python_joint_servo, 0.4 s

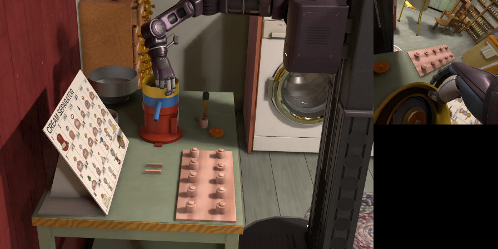R joints 92 16 -104 71 124 -68 -68, 500 19 185, 1 -18 -98, -42 89 -17, 12, tips 12 26 104, 20 51 105, 5 51 105, -8 35 49, -18 34 44. Torso joints 666. Base. Camera 370 1648 892, 4 -89 -45, -100 -5 2
arm.servo_j([1.598, 0.275, -1.823, 1.231, 2.156, -1.195, -1.190])
arm.gripper.move(0.012)
arm.move_thumb(0.012, 0.026, 0.104)
arm.move_index(0.020, 0.051, 0.105)
arm.move_middle(0.005, 0.051, 0.105)
arm.move_ring(-0.008, 0.035, 0.049)
arm.move_little(-0.018, 0.034, 0.044)
torso.move(0.666)
base.move(0.000, 0.000, 0.000)

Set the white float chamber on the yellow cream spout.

arm.servo_j([1.626, 0.283, -1.807, 1.247, 2.163, -1.219, -1.171])
arm.gripper.move(0.014)
arm.move_thumb(0.013, 0.026, 0.104)
arm.move_index(0.020, 0.053, 0.105)
arm.move_middle(0.005, 0.052, 0.105)
arm.move_ring(-0.008, 0.034, 0.052)
arm.move_little(-0.017, 0.033, 0.049)
